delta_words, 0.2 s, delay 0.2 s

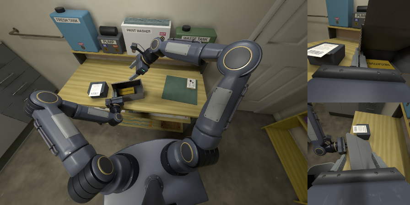R -134 419 480, -72 69 3, -7 -12 99, 80. L -283 583 469, -22 0 98, 98 0 22, 2. Base. Camera 675, 0 84 54, 100 0 0

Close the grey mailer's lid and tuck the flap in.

R left 38 down 38 away 9 tipaway 1 ccw 8 tipright 1 L down 1 tipaway 0 close 2 B500500500
